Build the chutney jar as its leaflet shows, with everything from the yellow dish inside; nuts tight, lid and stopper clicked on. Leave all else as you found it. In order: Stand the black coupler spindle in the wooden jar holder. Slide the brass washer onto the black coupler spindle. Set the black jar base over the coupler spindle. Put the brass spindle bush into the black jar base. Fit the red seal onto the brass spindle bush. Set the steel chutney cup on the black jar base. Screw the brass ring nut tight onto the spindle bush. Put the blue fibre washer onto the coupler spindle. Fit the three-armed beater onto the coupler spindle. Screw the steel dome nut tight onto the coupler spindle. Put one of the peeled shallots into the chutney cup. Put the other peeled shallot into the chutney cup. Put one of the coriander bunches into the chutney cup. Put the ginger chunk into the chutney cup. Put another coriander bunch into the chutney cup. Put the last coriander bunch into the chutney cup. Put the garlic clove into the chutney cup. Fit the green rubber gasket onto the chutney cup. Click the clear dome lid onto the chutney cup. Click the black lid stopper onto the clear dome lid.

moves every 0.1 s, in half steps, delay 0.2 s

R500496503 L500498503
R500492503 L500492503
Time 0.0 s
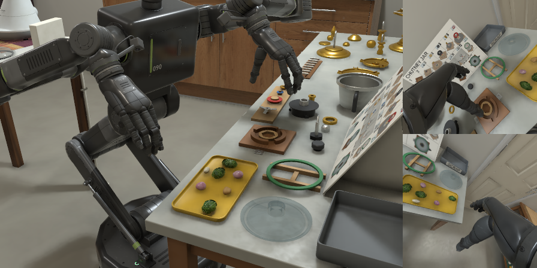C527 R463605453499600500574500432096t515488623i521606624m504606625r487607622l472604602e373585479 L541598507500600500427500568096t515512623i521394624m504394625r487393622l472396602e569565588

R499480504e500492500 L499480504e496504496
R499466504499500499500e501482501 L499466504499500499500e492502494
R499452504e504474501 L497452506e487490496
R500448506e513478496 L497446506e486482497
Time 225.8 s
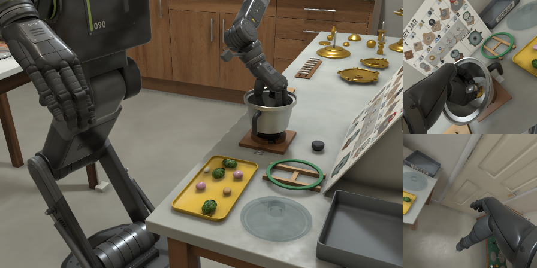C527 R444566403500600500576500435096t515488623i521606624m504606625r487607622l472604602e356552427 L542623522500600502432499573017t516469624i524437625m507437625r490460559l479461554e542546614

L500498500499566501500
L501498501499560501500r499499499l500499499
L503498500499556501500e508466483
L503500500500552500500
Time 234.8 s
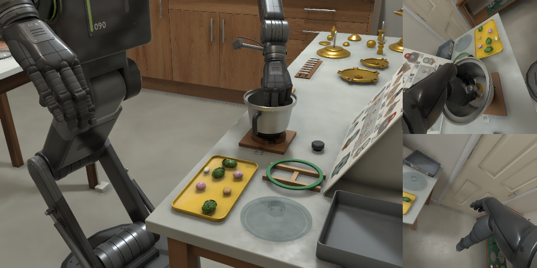C527 R444566403500600500576500435096t515488623i521606624m504606625r487607622l472604602e356552427 L543624522500600500514500599018t515470624i524438625m507436626r490459556l478459551e542539613

L503498500500582500500r500499500
L501498499501596501500m500508497
L501498499500610500500
L500498497499620501500e520518398
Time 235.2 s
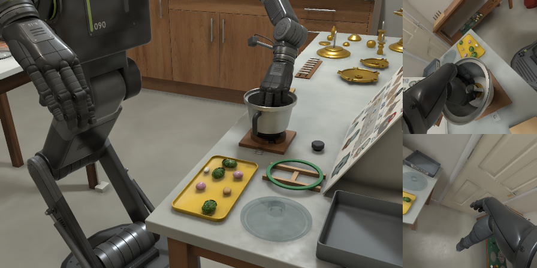C527 R444566403500600499576500435096t515488623i521606624m504606625r487607622l472604602e356552427 L543624522501600500559499581017t515469624i524438625m506436626r490457556l478458551e544547607

L501498499501620501500
L499498499503620500500e508502393
L499498499501620499500
L499498499501620499500e499488400
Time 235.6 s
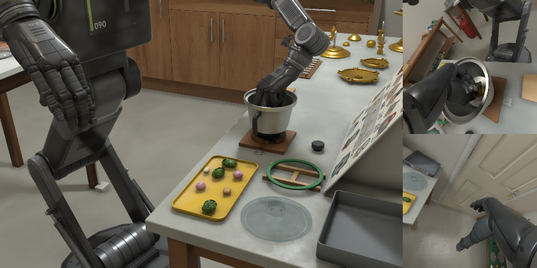C527 R445566403500600499576500435096t515488623i521606624m504606625r487607622l472604602e356551427 L543624522500600499599500513017t516469624i524438625m506436626r490457556l478458551e547550587

L500498500501620499500t498489497
L499498501501620499500e492480429
L499498501501616499500
L499498501501586499500
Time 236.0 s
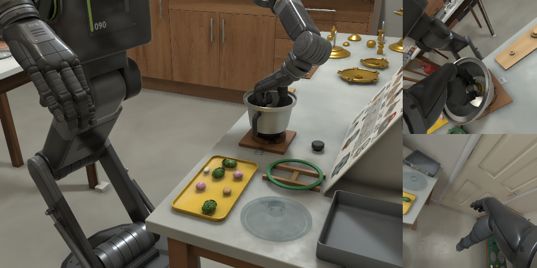C527 R444566403499600500576500435096t515488623i521606624m504606625r487607622l472604602e356552427 L543624522500600499576499435017t515469624i524438625m506436626r490457556l478458551e546547571

L499498501501544499500
hold
hold
L500498503501496499500t498492498i500503499m500505498
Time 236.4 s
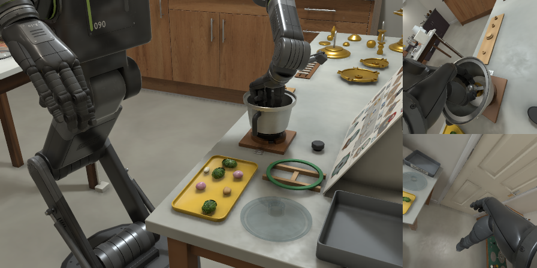C527 R444566403500600500576500435096t515488623i521606624m504606625r487607622l472604602e356551427 L543624521499600499537500407017t515469624i524438625m506436626r490457556l478458551e545546566

L500498503501492499500t500498500i500501500m500501500
L500498503500482500500t500501500i500499500m500499500
L500498503500470500500t500501500i500498500m500499500e501496507
L500498503499436499500t500502500i500498500m500498500
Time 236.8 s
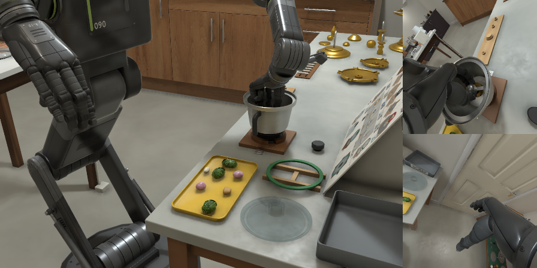C527 R444566403500600500576500435096t515488623i521606624m504606625r487607622l472604602e356551427 L543624522500600500540500408018t515470624i524438625m506435626r490457556l478458551e545546567

L500498503499404499500t500502500i500498500m500498500
L501500504500386500500i499498500m500498500e508514559
L500500506500384500500
L500498506500382500500e506502585
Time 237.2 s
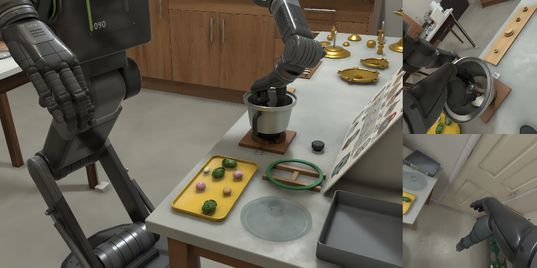C527 R444566403500600500576500435096t515488623i521606624m504606625r487607622l472604602e356552427 L543624521500600500580499440023t515472624i524434625m506433626r490457556l478458551e547548574

L500498506499382501500
L499498504497382500500t500501500r500500503l500502503
L499498504497382500500m500500499r500501504l500501503e487490609
L499498504499382499500i500499500r500502507l500501503
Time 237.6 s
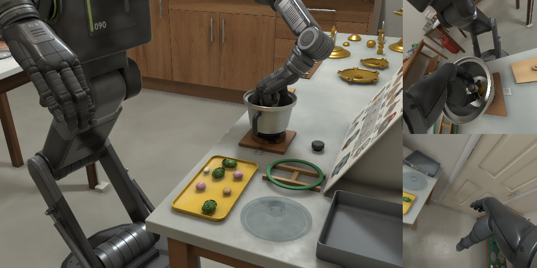C527 R444566403500600500576500435096t515488623i521606624m504606625r487607622l472604602e356552427 L543624522500600501598500518025t515473624i523433625m506432626r490457556l478458551e547549593

L497498503499386499500t500501500l501502504
L496498501497404500500r500500503e482474566
L497498500497424500500r500500502l501501503
L499498501499434499500r500500502
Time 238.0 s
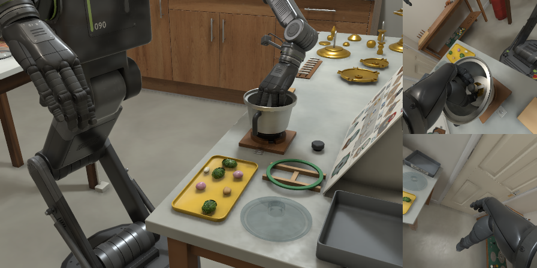C527 R444566403500600500576500435096t515488623i521606624m504606625r487607622l472604602e356552427 L543624522500600501555499583026t515473624i523433625m506432625r490459563l478460556e543545610

L499498501500438500500l500500502e494472514
L497498500500442500500
L497498500499448501500r500501501l500500502
L497500500499450501500
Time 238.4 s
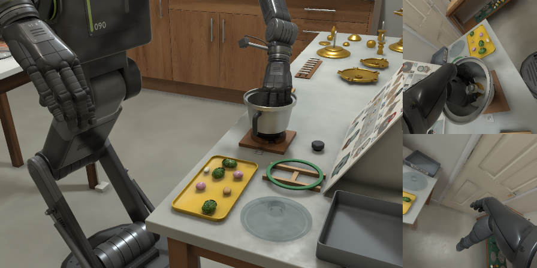C527 R444566403500600500576500435096t515488623i521606624m504606625r487607622l472604602e356552427 L543624522500600501512499599026t515474624i523432625m506432625r490459565l479461558e542539614

L499498501500448500500
L500498500501440499500
L500498500500430500500
L501498499499422499500e507524482
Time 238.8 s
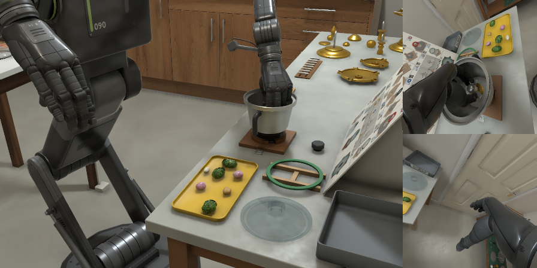C527 R444566403500600500576500435096t515488623i521606624m504606625r487607622l472604602e356552427 L542624522499600501476499597026t515474624i523432625m506432625r490460566l478461560e541542616

L501498499499408499500
L501498496500396500500
L500500497500386500500e524534405
L500500497501382499500
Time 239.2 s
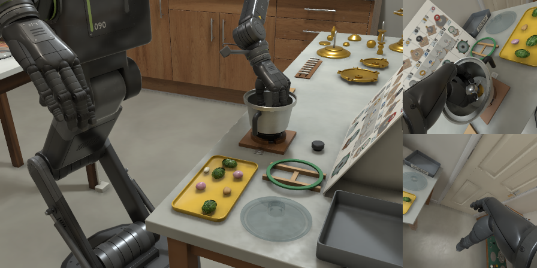C527 R444566403500600499576500435096t515488623i521606624m504606625r487607622l472604602e356552427 L542624522499600500426500568026t515474624i523432625m506432625r490460566l478461560e543548609

L500500500501380499500e516532385
L500500500503382500500
L500498500503414500500
L499500501504458501500
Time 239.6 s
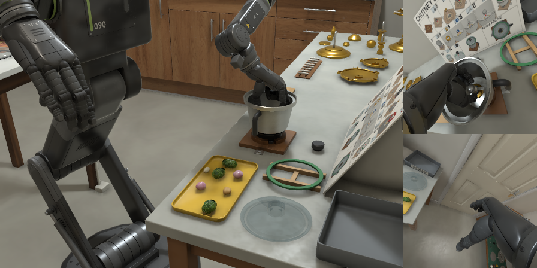C527 R444566403499600500576500435096t515488623i521606624m504606625r487607622l472604602e356552427 L543624522500600499400500493026t515474624i523432625m506432625r490460566l478461560e546555588

L499500504
hold
hold
L501500501500502500500t500496500i500503500m500503500
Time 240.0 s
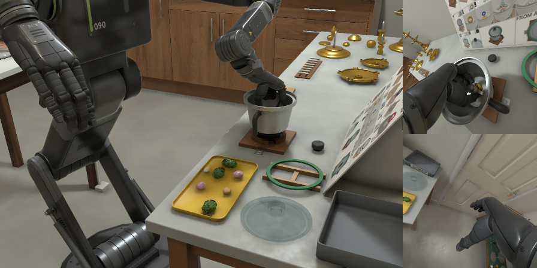C527 R444566403500600500576500435096t515488623i521606624m504606625r487607622l472604602e356552427 L543624521500600500406500465026t515474624i523432625m506432625r490460566l478461560e546557584

Lt500495500i500504500m500505500
L501498501500504500500i500505500
L499498501500508500500t500500499i501500500m501500500
L499498501500516500500t500496499i500501500m500501499r500500499l501500499
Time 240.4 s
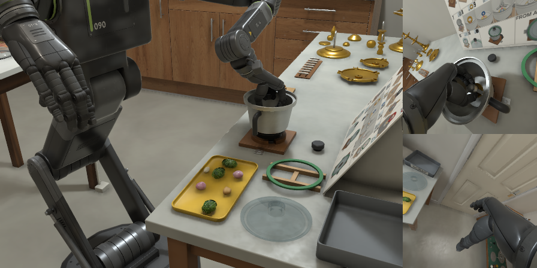C527 R444566403500600500576500435096t515488623i521606624m504606625r487607622l472604602e356552427 L543624522500600500406500466021t515471624i523435625m506435625r490460566l478461560e546557584

L500500503500530500500t501491497i500503499m500503498r500500497l501500497e503484523
L500500503499564501500t501489497i499505498m500505498
L500498503499596501500t500493498i499503499r500500497l501500497
L500498506499614501500t499492498i499504499m500505498r500500497l501500497e489466607
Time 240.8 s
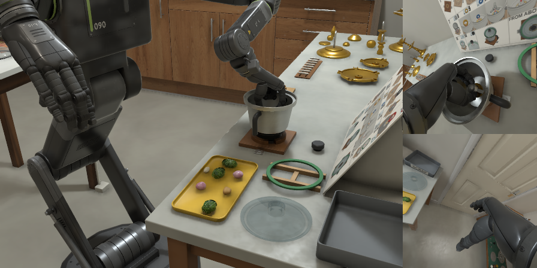C527 R444566403500600500576500435096t515488623i521606624m504606625r487607622l472604602e356552427 L543624522500600500402500481018t516469624i524436625m506435625r490460564l479461558e546554589

L500498506499618499500t499491498m500506498
L500498506499620499500t499489497i500505499r500500497l500500498e476462603
L501498504499616501500t499488497m500507498r500500497l500500498
L503498503499598501500l500500498e484458549
